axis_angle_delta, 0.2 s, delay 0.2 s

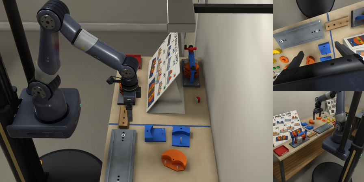R 441 -83 993, 0 0 -100, 0 100 0, 110. Base. Camera 527 -1120 2022, -4 75 -67, 100 4 -2

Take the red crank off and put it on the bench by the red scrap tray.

position: -1.0 10.1 0.3; rotation: 0.89 -0.45 -0.01 0.1
base: 0.0 0.0 0.0
